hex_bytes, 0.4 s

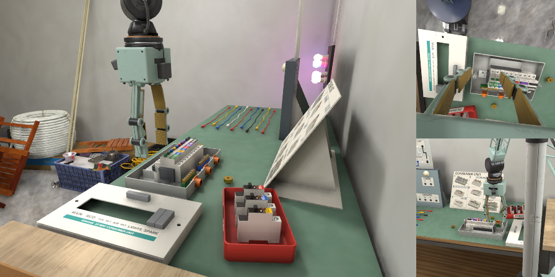R -149 230 664, 1 100 1, 33 -1 94, 90. Base. Camera 1202, 0 31 95, 100 0 0

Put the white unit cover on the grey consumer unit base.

6F83D88138038107F9D1B800800800
